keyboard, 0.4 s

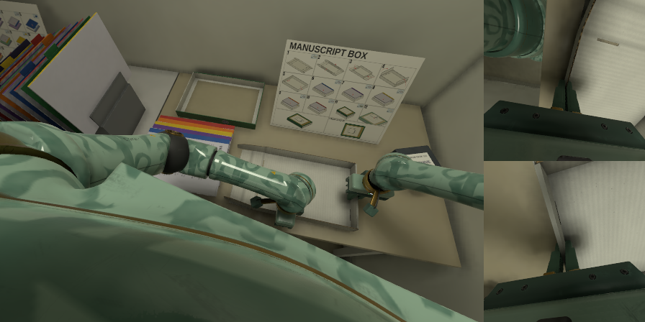R 367 657 202, 0 100 1, -98 0 22, 6. L 124 651 144, 3 100 -1, 22 1 98, 1. Base. Camera 1477, 0 89 45, 100 0 0

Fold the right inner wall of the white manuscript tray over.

R> x6 L> z24
